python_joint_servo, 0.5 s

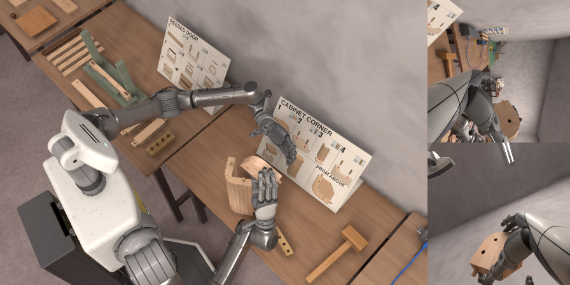R joints -2 17 -22 110 -2 52 55, 478 -134 424, 37 84 39, 3 -43 90, 104, tips 9 -6 134, 25 126 127, 6 113 135, -13 111 130. L joints 51 24 -36 78 142 -65 47, 581 -85 430, -70 -55 46, -41 83 37, 104, tips 7 23 127, 25 -125 127, 6 -126 127, -11 -127 123. Torso joints 835. Camera 145 -606 1572, 21 48 -85, 83 -55 -10
right.servo_j([-0.035, 0.298, -0.376, 1.913, -0.043, 0.911, 0.968])
right.gripper.move(0.104)
right.move_thumb(0.009, -0.006, 0.134)
right.move_index(0.025, 0.126, 0.127)
right.move_middle(0.006, 0.113, 0.135)
right.move_ring(-0.013, 0.111, 0.130)
left.servo_j([0.882, 0.425, -0.632, 1.356, 2.475, -1.137, 0.820])
left.gripper.move(0.104)
left.move_thumb(0.007, 0.023, 0.127)
left.move_index(0.025, -0.125, 0.127)
left.move_middle(0.006, -0.126, 0.127)
left.move_ring(-0.011, -0.127, 0.123)
torso.move(0.835)

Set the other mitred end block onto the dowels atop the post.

right.gripper.move(0.094)
right.move_thumb(0.014, 0.027, 0.138)
right.move_middle(0.007, 0.097, 0.136)
right.move_ring(-0.011, 0.093, 0.132)
left.servo_j([0.852, 0.434, -0.680, 1.523, 2.453, -1.032, 0.890])
left.move_thumb(0.007, 0.023, 0.126)
left.move_middle(0.006, -0.126, 0.128)
left.move_ring(-0.011, -0.126, 0.123)
